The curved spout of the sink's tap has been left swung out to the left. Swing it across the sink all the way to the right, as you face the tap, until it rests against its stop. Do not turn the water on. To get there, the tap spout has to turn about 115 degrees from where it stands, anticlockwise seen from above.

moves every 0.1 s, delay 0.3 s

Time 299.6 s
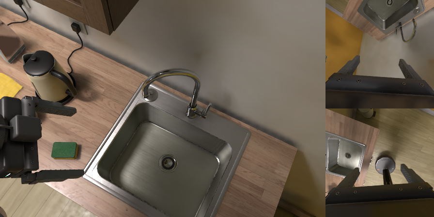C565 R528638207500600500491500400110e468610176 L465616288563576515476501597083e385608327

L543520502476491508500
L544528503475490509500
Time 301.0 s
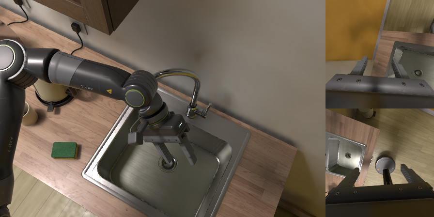C565 R529638207500600500492500400110e467610176 L514673293547569444422562511065e415630338

L500532509480479503500e489532505
Re499501501 L498529512482478502500
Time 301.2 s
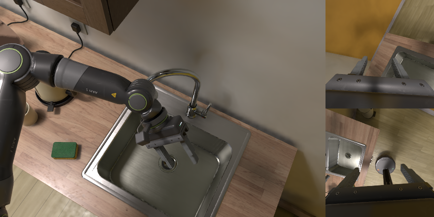C565 R529638207500600500491500400110e468611175 L516683295554560441421560489065e414637339

L498526513483477502500
L496524515484476502500
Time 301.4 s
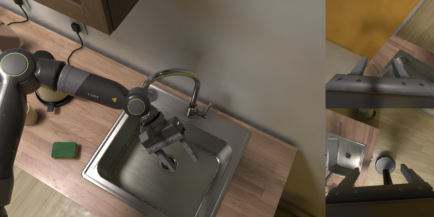C565 R529638208500600500491500400110e468610176 L517693298564551443424552461065e412643340

L495522518485475503500
L494520521486476503500
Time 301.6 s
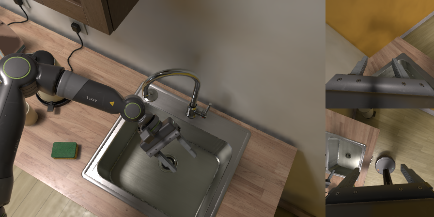C565 R529638207500600500492500400110e467609176 L517699301573545449432544441065e409649341

L492518522487477502500
L492511516491482501500
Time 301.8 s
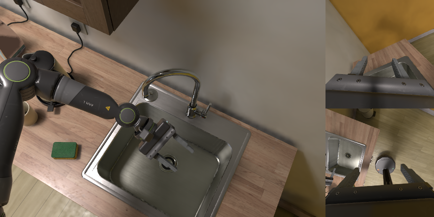C565 R529638207500600500492500400110e467610176 L517703304580542456441537428065e405653341

L493505510495489501500
L494504508497493502500
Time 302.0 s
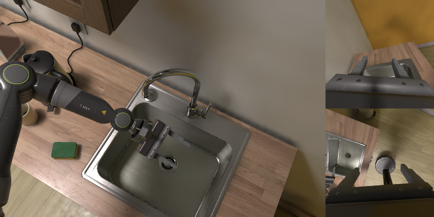C565 R529638207500600500491500400110e468610176 L516708309586539467455528416065e402657341

L495504507498493502500
L495504507498493501500
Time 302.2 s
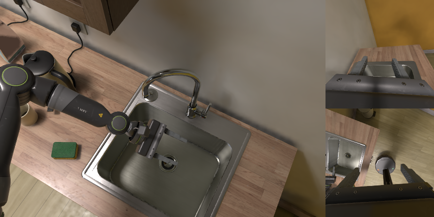C565 R529638207500600500491500400110e468610175 L515710312588539473462524411065e401658341

L495503506497493501500
L494502506497493501500
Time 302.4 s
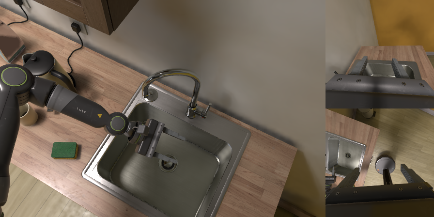C565 R529638207500600500491500400110e468610175 L515711313589539477467522408065e400659341

L492505511496489502500
L487512521493481503500
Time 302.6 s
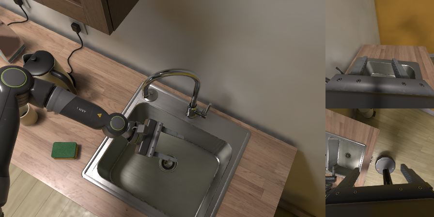C565 R529638207500600500491500400110e468610175 L514713315590540482473518405065e399661341

L483516527490475504500
L480516529490473505500
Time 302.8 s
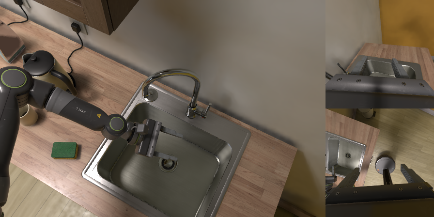C565 R529638207500600500491500400110e468611175 L513715319591541490483514402065e398661341

L478515529491473506500
L477514527492473506500
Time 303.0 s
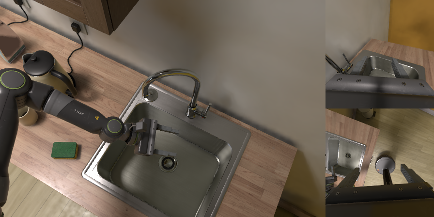C565 R529638207500600500491500400110e468611175 L510718323590543501498508400065e396664340

L475513527493472506500
L474511526494472506500
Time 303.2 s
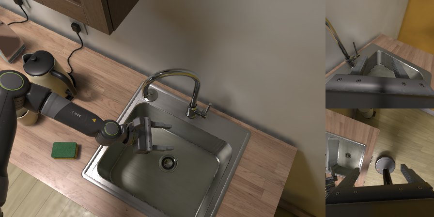C565 R529638207500600500491500400110e468611175 L506722330587547517518501402065e395664340

L473509525494472506500
L473505524495471505500
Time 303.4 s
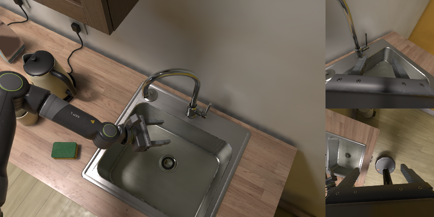C565 R529638207500600500491500400110e468611175 L501725336579553532539497408065e394666340

L472501522497471505500
L472497520498472505500
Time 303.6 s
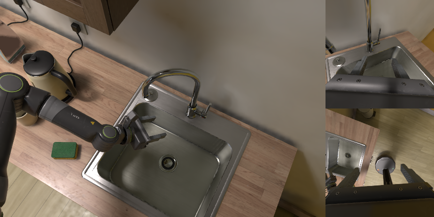C565 R529638207500600500491500400110e468611175 L495728342568558545558495419065e394667340

L475493519498474505500
Re497499502 L479490516499477504500
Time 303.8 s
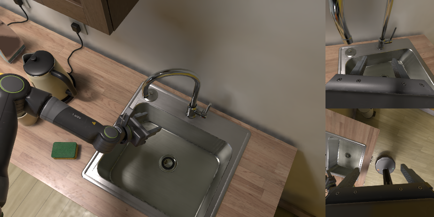C565 R529638207500600500491500400110e468611175 L488728349550563560578496438065e395668339

L483489511501482502500
L488491506501488501500
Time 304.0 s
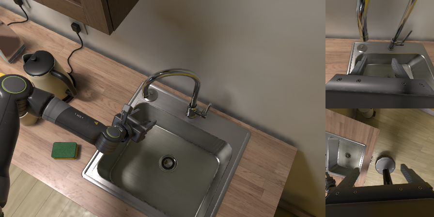C565 R529638207500600500491500400110e468611175 L484728352539565565587497451065e397668340

L493494503501493501500
hold
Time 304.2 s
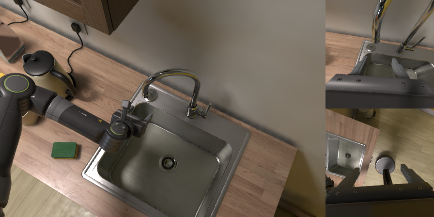C565 R529638207500600500492500400110e467610176 L480725355527565571594499466065e399667340

hold
hold
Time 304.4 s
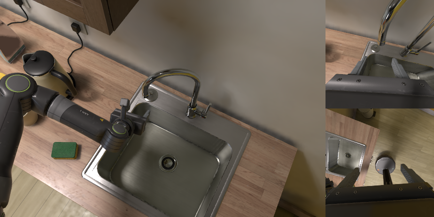C565 R529638207500600500492500400110e468610176 L479724356523565572595500469065e400668340

hold
L497498499
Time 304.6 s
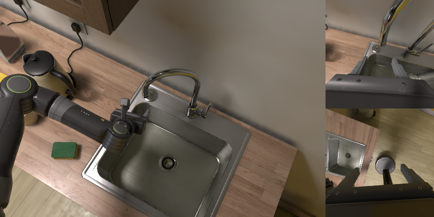C565 R529638207500600500491500400110e468610176 L479724356523565573595500470065e400668340

L497497499
hold
L498498499
